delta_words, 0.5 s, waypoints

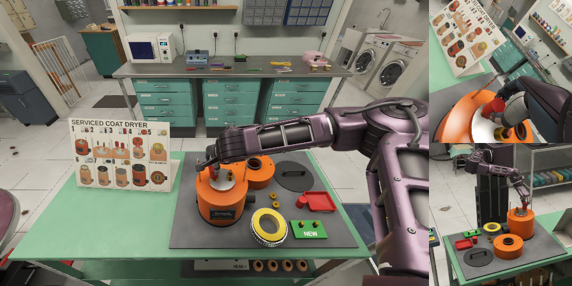R -3 421 354, 0 100 0, -34 0 94, 22, tips 12 22 104, 20 56 106, 5 56 105, -8 35 48, -18 35 43. Base. Camera 653, 0 66 75, 100 0 0

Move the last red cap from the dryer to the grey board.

R right 12 up 89 away 1 tipaway 0 close 15t502518495i498488496m500492497r500501499l501499500 B500500500
